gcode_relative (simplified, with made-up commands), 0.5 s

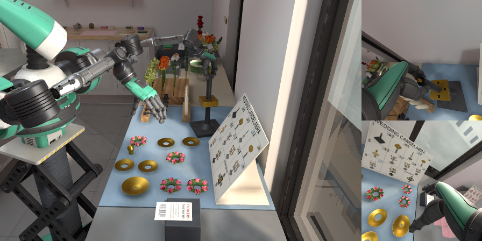R 426 49 294, 0 0 -100, 100 0 0, 96, tips 15 -12 123, 21 106 124, 4 106 125, -13 107 122, -28 104 102. L 520 529 295, 2 3 -100, -49 -87 -4, 16, tips 23 -32 124, 24 -66 125, 6 -60 124, -10 -43 56, -22 -42 51. Base. Camera 835 -762 743, -30 84 -46, 94 34 1

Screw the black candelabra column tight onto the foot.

T2 G91 G1 X0.0 Y0.0 Z0.0 A0.0 B0.0 C0.0 S21.0
T2 M100 (thumb) 9.6 34.2 15.3
T2 M100 (index) 2.1 -20.5 6.3
T2 M100 (middle) -0.7 -10.9 4.1
